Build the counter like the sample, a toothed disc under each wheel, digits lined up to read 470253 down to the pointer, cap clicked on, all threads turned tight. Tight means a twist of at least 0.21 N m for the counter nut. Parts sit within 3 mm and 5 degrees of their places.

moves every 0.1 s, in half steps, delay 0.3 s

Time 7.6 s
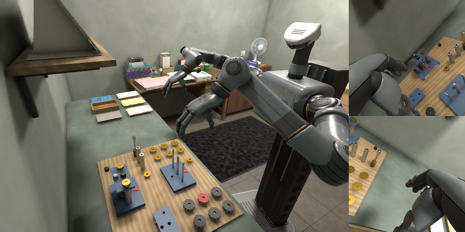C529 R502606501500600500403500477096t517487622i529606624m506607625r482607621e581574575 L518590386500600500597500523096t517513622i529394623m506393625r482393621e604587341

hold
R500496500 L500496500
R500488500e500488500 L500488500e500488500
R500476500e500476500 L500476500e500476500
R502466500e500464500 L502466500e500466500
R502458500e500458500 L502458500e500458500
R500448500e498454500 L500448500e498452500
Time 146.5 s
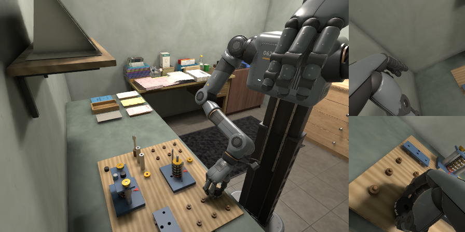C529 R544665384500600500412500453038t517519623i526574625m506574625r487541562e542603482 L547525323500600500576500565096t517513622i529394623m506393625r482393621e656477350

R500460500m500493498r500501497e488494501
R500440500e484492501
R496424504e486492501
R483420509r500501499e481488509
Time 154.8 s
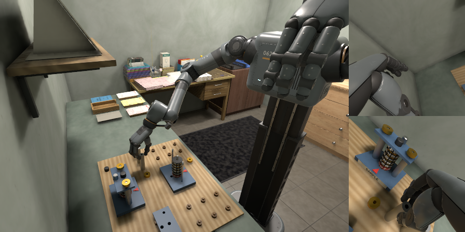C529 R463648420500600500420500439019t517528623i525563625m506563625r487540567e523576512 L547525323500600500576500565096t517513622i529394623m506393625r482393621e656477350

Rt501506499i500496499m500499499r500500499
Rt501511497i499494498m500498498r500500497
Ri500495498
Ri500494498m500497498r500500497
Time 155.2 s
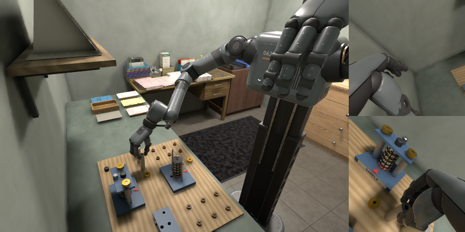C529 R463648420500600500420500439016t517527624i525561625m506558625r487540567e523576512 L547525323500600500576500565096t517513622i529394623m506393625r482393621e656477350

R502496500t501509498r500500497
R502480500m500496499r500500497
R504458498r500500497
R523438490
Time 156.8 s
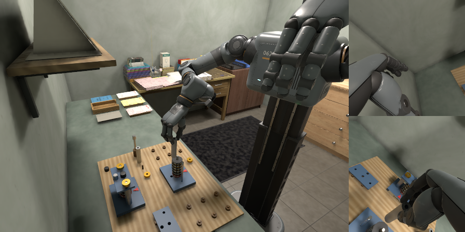C529 R502611401500600499421499439013t516530624i525561625m506558624r486542556e518574507 L547525323500600500576500565096t517513622i529394623m506393625r482393621e656477350

R500508502500498500500
R498500504
R500500502
R502502498
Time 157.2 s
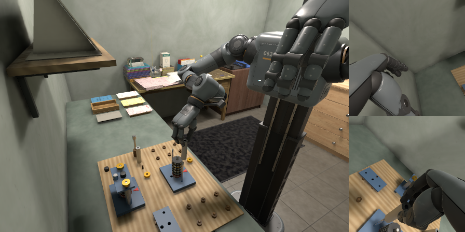C529 R510611397500600500421500439013t516530624i525561625m506558624r486542556e518577502 L547525323500600500576500565096t517513622i529394623m506393625r482393621e656477350

R498510500496500498500
R494518502494500498500
R494520504
R498516502498500500500
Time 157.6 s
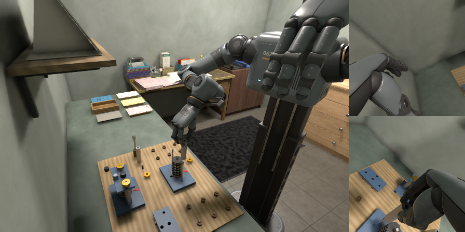C529 R509612397500600500421500438013t516530624i525561625m506558624r486542556e518577502 L547525323500600500576500565096t517513622i529394623m506393625r482393621e656477350

R500514500
R502516498
R502526500
R500536502
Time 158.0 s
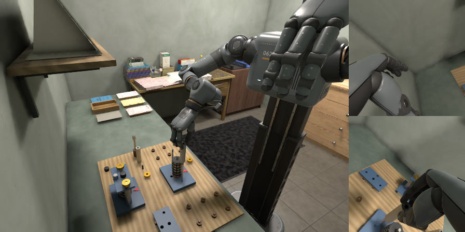C529 R508615397501600497421499438013t516530624i525561625m506558624r486542556e520578505 L546525323500600500576500565096t517513622i529394623m506393625r482393621e656477350

R498550502t503512496i499491497m500497499
R498560502
R502564500m500501501e512514503
R502566500
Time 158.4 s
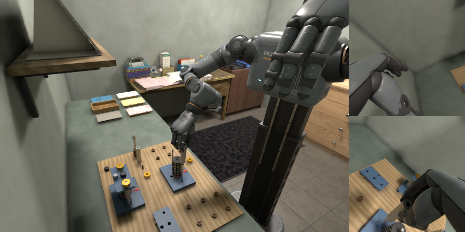C529 R509619397500600497421498438012t516530623i525561625m506556623r486542556e521579505 L547525323500600500576500565096t517513622i529394623m506393625r482393621e656477350

R500566502
R500558500t503510498i499489496m500498498
R502552500
R502540498
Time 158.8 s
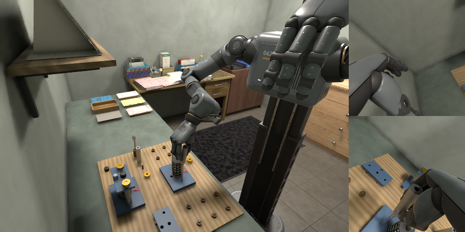C529 R509631397501600497421499438010t516532622i525562625m506556623r486542556e524582505 L547525323500600500576500565096t517513622i529394623m506393625r482393621e656477350

R502524496
R502514498
R504506498
hold
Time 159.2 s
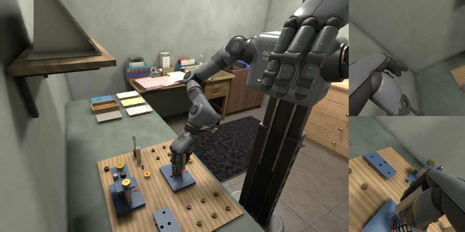C529 R508642398501600497421499438011t516530623i525561625m506555622r486542556e526586505 L546525323500600500576500565096t517513622i529394623m506393625r482393621e656477350

hold
R500500498
hold
Rt504512496i499491497m500499500
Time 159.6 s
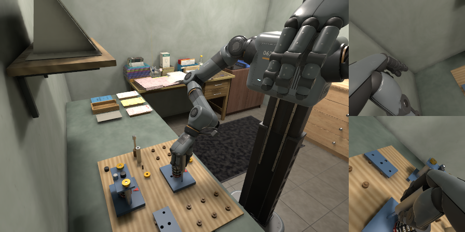C529 R508644398501600497421499438011t516530623i525561625m506555622r486542556e527586505 L546525323500600500576500565096t517513622i529394623m506393625r482393621e656477350

hold
Rt504510497i499492498
R502498498t501504499i500497499m500499500
Rt499500500i500501500m500501500
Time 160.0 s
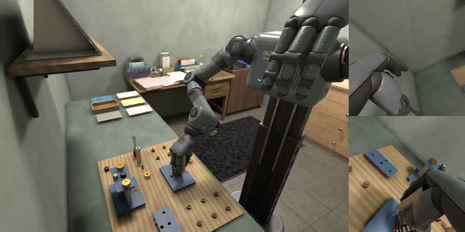C529 R508644398501600497421499438011t516530623i525561625m506555622r486542556e527586505 L547525323500600500576500565096t517513622i529394623m506393625r482393621e656477350

Rt499499501
Rt500498501i500502500m500502500
R502496498t501498500i500502500m500503500
Rt501496500i500505500m500506500
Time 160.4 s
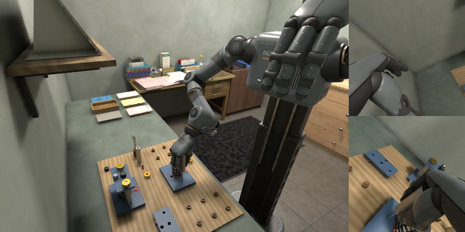C529 R508644398501600497421499438012t516530623i525562625m506555623r486542556e527586505 L546525323500600500576500565096t517513622i529394623m506393625r482393621e656477350

Rt501490499i501510499m500516500r500499505
Rt501491500i501510500m500517501
Rt501495500m500512501r500500506
Ri500503500m500504501r500499505
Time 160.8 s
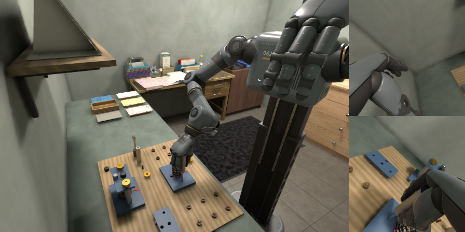C529 R509643397501600497422499438018t516527624i525565625m506559623r486542556e527586505 L547525323500600500576500565096t517513622i529394623m506393625r482393621e656477350

Rr500499505
hold
hold
hold
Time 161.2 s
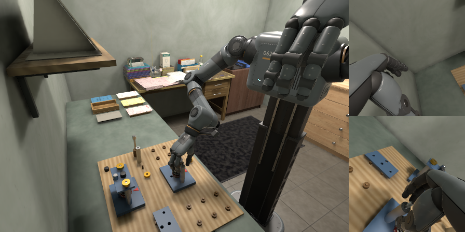C529 R509643397501600497421499438039t517519624i526574625m506575624r487542563e527586505 L547525323500600500576500565096t517513622i529394623m506393625r482393621e656477350

hold
R500498500
R500484500
R500466500
R494446506
R483432513
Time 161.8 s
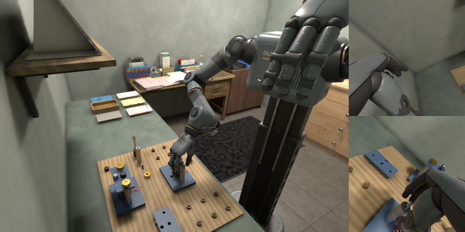C529 R508643397501600497421499438039t517519624i526574624m506574624r487541566e527586505 L547525323500600500576500565096t517513622i529394623m506393625r482393621e656477350

R456454531
R426488549502502500500e487454543
R409508559
R405510563
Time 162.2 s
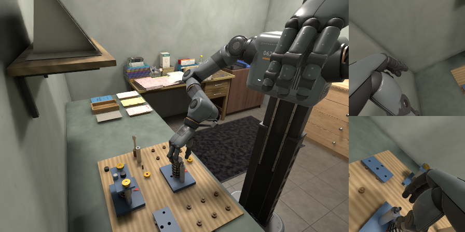C529 R507633399501600497421499438039t517519624i526574624m506574624r487541566e524583507 L547525323500600500576500565096t517513622i529394623m506393625r482393621e656477350

R407512563502500500500
R409512561
R409510559502502502500
R409510561e493462517
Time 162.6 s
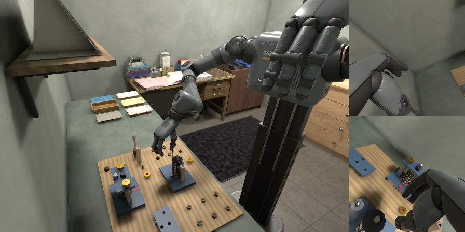C529 R489632411501600498421499439039t517519624i526574624m506574624r487541566e523573516 L546525323500600500576500565096t517513622i529394623m506393625r482393621e656477350

R411514559502500502500
R416520556
R443528536
R477532514
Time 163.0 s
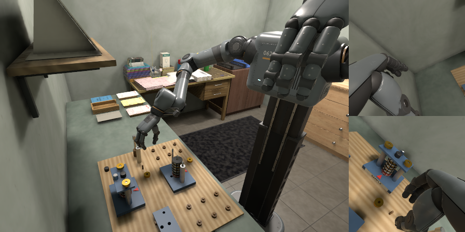C529 R469634424500600499420500439039t517519624i526574624m506574624r487541566e522565521 L547525323500600500576500565096t517513622i529394623m506393625r482393621e656477350

R498524502
hold
hold
R502500500
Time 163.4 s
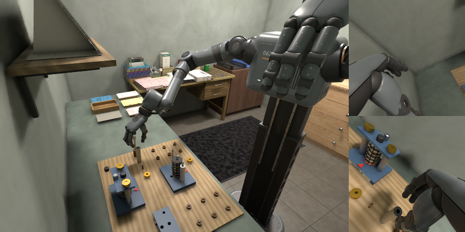C529 R456640432500600499421500439039t517519624i526574624m506574624r487541566e521564521 L546525323500600500576500565096t517513622i529394623m506393625r482393621e656477350

hold
hold
R500514500t500505500i500496500m500496500
R498530500
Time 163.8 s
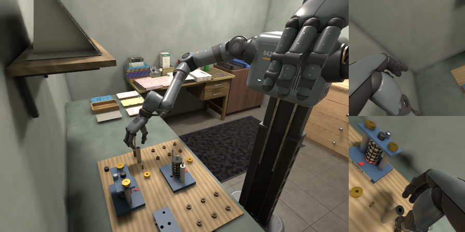C529 R457641432500600500421499439039t517519624i526574624m506574624r487541566e521565521 L547525323500600500576500565096t517513622i529394623m506393625r482393621e656477350

R498532500t500505500i500496500m500496500
R500524498t500504500i500496500m500496500
R502514500t500504500i500496500m500496500
Rt500504500i500496500m500496500
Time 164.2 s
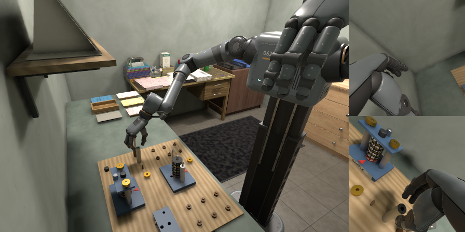C529 R456645433500600500421500439033t517522624i526572624m506572624r487541566e522567520 L547525323500600500576500565096t517513622i529394623m506393625r482393621e656477350

Rt500504500i500496500m500496500
Rt500504500i500496500m500496500
Rt500504500i500496500m500496500
Rt500505500i500496500m500496500
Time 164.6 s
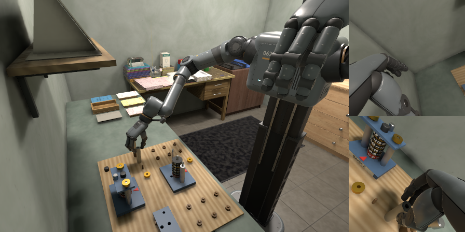C529 R456648432500600500421500439024t517527624i525567624m506567624r487541566e522569519 L546525323500600500576500565096t517513622i529394623m506393625r482393621e656477350

Rt499500500i500501500m500496500
Rt500499500i500501500m500496500
Rt500502499i500499500m500501500
Rt501508498i500496499m500499499
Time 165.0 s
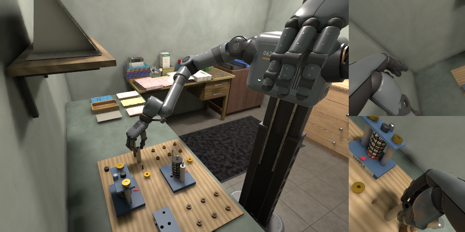C529 R456648432500600500421499439016t517530624i525564625m506562624r487541566e522569519 L547525323500600500576500565096t517513622i529394623m506393625r482393621e656477350

Rt501513497i499494499m500498499r500500497
Rt501509498i500495499
R500498500t501509498i499494499m500496499r500500497
R500482500i499493498r500500497
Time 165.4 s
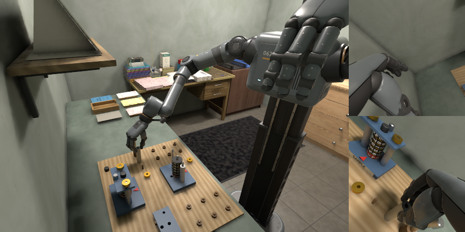C529 R456648433500600500421499439015t517531624i525564625m506561624r487541566e522569519 L547525323500600500576500565096t517513622i529394623m506393625r482393621e656477350

R502462498502502500500r500500497
R519440493
R539426487500500498500r500500497
R562426479t502511497m500497498
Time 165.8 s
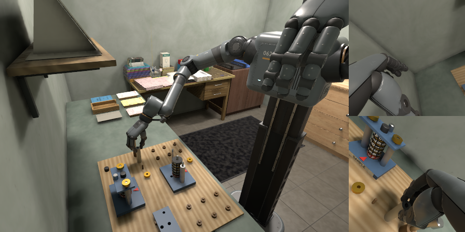C529 R456647433500600500421500439013t516532624i525564625m506560624r487541563e522568519 L547525323500600500576500565096t517513622i529394623m506393625r482393621e656477350

R578430474500498500500t502512496i499493498m500496498r500501497e500462520
R584434472t502514496
R584434472
R584434472t502513496i499492497r500501499
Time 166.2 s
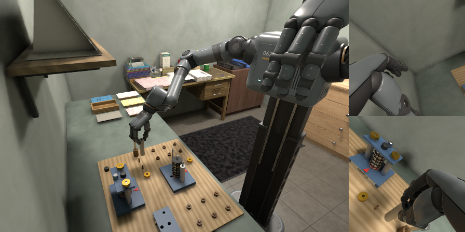C529 R464632430500600500420500440013t516532624i525563625m506560624r487541559e522561524 L546525323500600500576500565096t517513622i529394623m506393625r482393621e656477350

R584436472
R584440470
R578450474
R549484484
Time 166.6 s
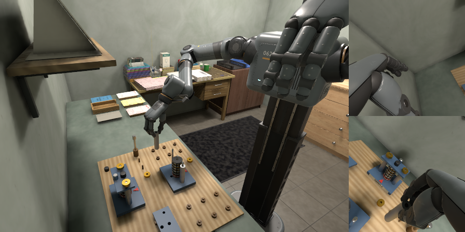C529 R482618423499600500421499439012t516533623i525563625m506560624r487542557e522555526 L547525323500600500576500565096t517513622i529394623m506393625r482393621e656477350

R519516493
R502520498
R498510500500498498500
hold
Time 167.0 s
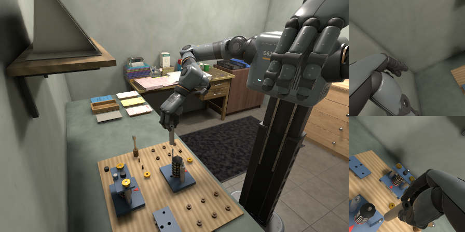C529 R498609418499600500421500439012t517533623i525563625m506560624r486542557e521556525 L547525323500600500576500565096t517513622i529394623m506393625r482393621e656477350

hold
R502498500
R502498500
R502504500498500502500
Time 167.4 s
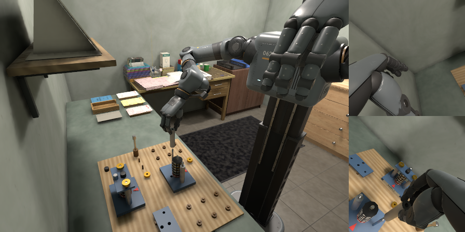C529 R498611418500600500421500439012t517533623i525563625m506560624r486542557e521558524 L546525323500600500576500565096t517513622i529394623m506393625r482393621e656477350

R502516502
R502522502498500502500
R502518500498500502500
R502514500e502504500
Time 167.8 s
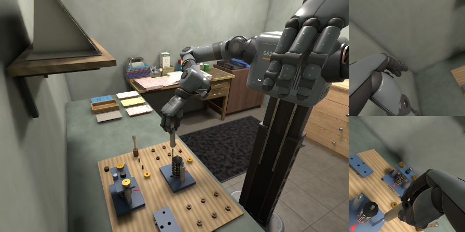C529 R498612418500600500421500439012t517533623i525563625m506560624r486542557e521558525 L547525323500600500576500565096t517513622i529394623m506393625r482393621e656477350

R502514500e500502498
R500518500
R500524500
R500532500
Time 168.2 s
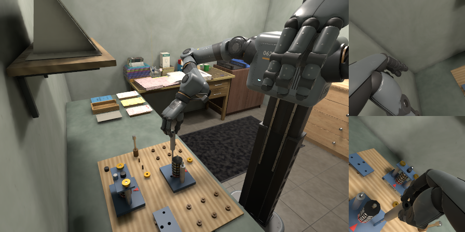C529 R498616418499600499421498439012t517533623i525563625m506560624r486542557e522560525 L547525323500600500576500565096t517513622i529394623m506393625r482393621e656477350

R500544500
R500554500
R500556500
R502556500
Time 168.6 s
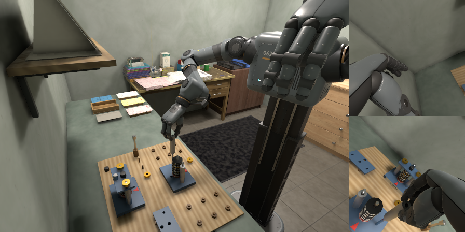C529 R498621418499600499421498439012t517533623i525563625m506560624r486542557e523563525 L547525323500600500576500565096t517513622i529394623m506393625r482393621e656477350

R500556500
R500550500
R500536500e506516494
R502526500e502508496
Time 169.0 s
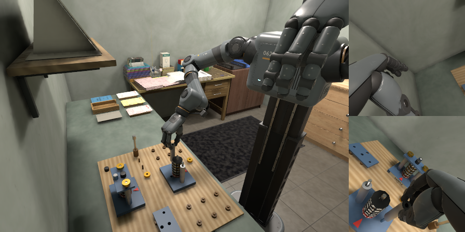C529 R498633418499600499421498438012t517533623i525563625m506560624r486542557e526570523 L547525323500600500576500565096t517513622i529394623m506393625r482393621e656477350

R500518500
R500510500
hold
hold
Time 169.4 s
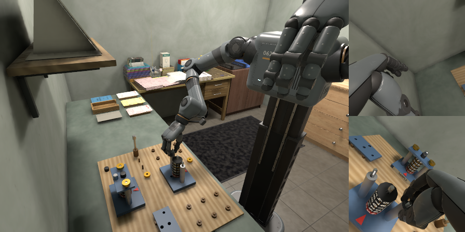C529 R498642418499600499421498438012t516533623i525563625m506560624r486542557e527574522 L547525323500600500576500565096t517513622i529394623m506393625r482393621e656477350

hold
R500500500
Rt502509497i499494498
Rt501503499i500498499m500499499
R500498500t500499500i500501500m500501500
Rt500499500i500501500m500502500
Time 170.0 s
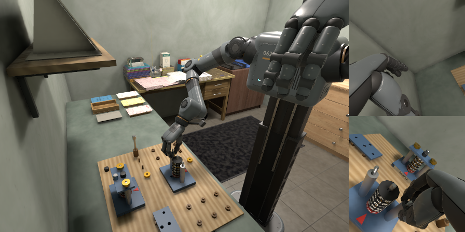C529 R498644418499600499421498438012t516533623i525563625m506560624r486542557e528574522 L547525323500600500576500565096t517513622i529394623m506393625r482393621e656477350

Rt500498500i500502500m500502500
Rt500498500i500502500m500503500
Rt500494500i501506500m500506500r500499502
Rt500489500i501510500m500512500r500499505
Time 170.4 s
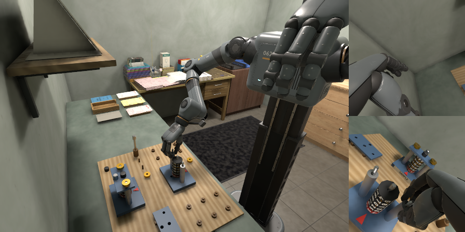C529 R498644418499600499421498438016t517530624i525565625m506561624r486542557e528574522 L547525323500600500576500565096t517513622i529394623m506393625r482393621e656477350

Rt500485500i501515500m500516500r500498506
Rt500483500i502517500m500518501r500499506
Rt500482500i502518500m500518501r500499505
Rt500484500i501514500m500515500
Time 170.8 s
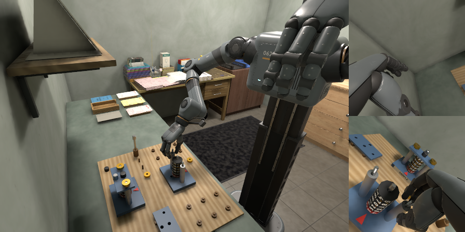C529 R498643418499600499421498438032t517523624i526573625m506570624r487541560e528574522 L547525323500600500576500565096t517513622i529394623m506393625r482393621e656477350

Ri501507500r500500502
Rr500500501
hold
hold
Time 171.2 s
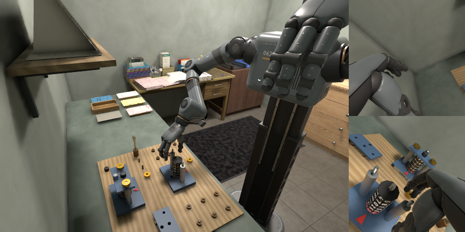C529 R498643418499600499421498438073t517503624i528593625m506591625r487540566e528574522 L547525323500600500576500565096t517513622i529394623m506393625r482393621e656477350

R500498500
hold
R500494500
R502480500
R502462500
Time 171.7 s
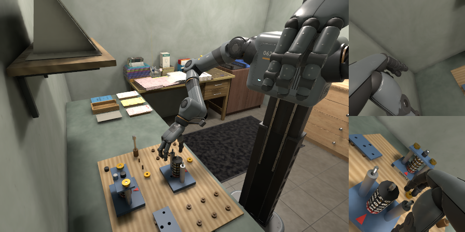C529 R498643418499600499421498438078t516499624i528594625m506594624r487540566e528574522 L547525323500600500576500565096t517513622i529394623m506393625r482393621e656477350

R500438498
R499424492500502500500
R499436464500504500500
R495462429500506500500
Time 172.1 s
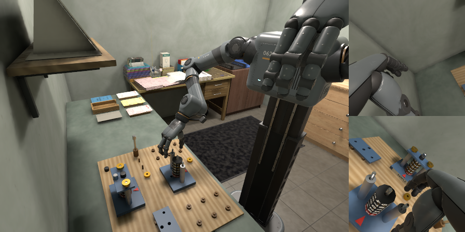C529 R498637418499600499421498439078t516499624i528594625m506594624r487540566e527572523 L547525323500600500576500565096t517513622i529394623m506393625r482393621e656477350

R493496405502508498500e473548406
R494522395502508498500e480552392
R496534391500508500500e490550389
R496536393500508500500
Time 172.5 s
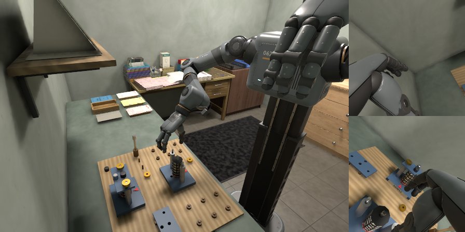C529 R498626408499600498419498441078t516499624i528594625m506594624r487540566e522572517 L547525324500600500576500565096t517513622i529394623m506393625r482393621e656477350

R496534395500508500500
R496534395500508500500
R496536395500508500500
R494538393498508500500
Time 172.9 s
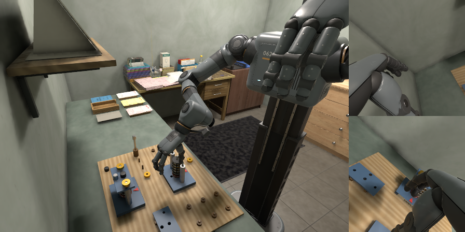C529 R496633384500600500416500446078t516499624i528594625m506594624r487540566e519582492 L546525323500600500576500565096t517513622i529394623m506393625r482393621e656477350

R494542399498508502500
R495546411498508502500
R497558440e534496426
R498566468498502500500e530500450
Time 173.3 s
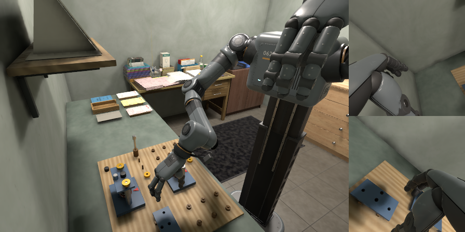C529 R495641361501600500412501452078t516499624i528594625m506594624r487540566e523586467 L547525323500600500576500565096t517513622i529394623m506393625r482393621e656477350

R497560490e524506472
R498544500e515508485
R498526502
hold
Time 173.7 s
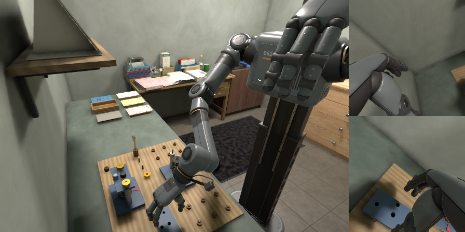C529 R495653349500600500411501454078t516499624i528594625m506594624r487540566e530585449 L547525323500600500576500565096t517513622i529394623m506393625r482393621e656477350

R500500502
hold
hold
R498516500t500502500i500497500m500497500
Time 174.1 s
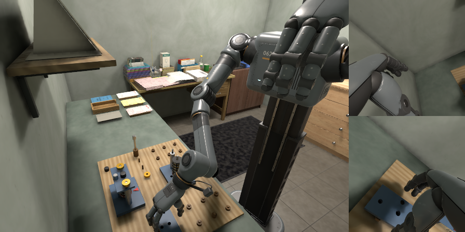C529 R494658349500600500411500454078t516499624i528594625m506594624r487540566e533586447 L547525323500600500576500565096t517513622i529394623m506393625r482393621e656477350

R498530496502498500500t500505500i500495500m500495500
R502530496m500495500
R502522498t500504500i500495500m500495500
R502514500t500504500i500495500m500495500
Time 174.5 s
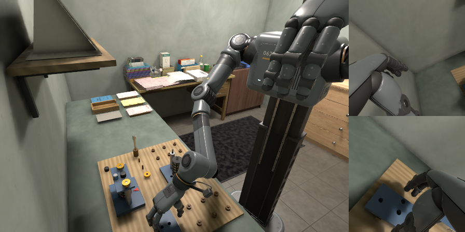C529 R494660350500600500411500454076t517500624i528592625m506592624r487540566e533586447 L547525323500600500576500565096t517513622i529394623m506393625r482393621e656477350

R500504500t500504500i500495500m500495500
Rt500504500i500495500m500495500
Rt500501500i500495500m500495500
Rt500504500i500499500m500499500
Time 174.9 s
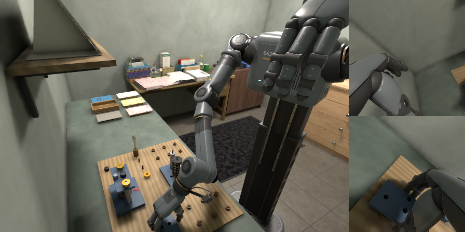C529 R495664349500600501411500454064t517505624i527586625m506586624r487540566e536587444 L547525323500600500576500565096t517513622i529394623m506393625r482393621e656477350

Rt501512500i500496500m500496500r500500498
Rt501520499i500494500m500494499r500500497
Rt501520499i499492500m500492499
R500496502t501520498i499490499m500490498r500500497
R500480504t501519498i499489499r500500497
R501460512
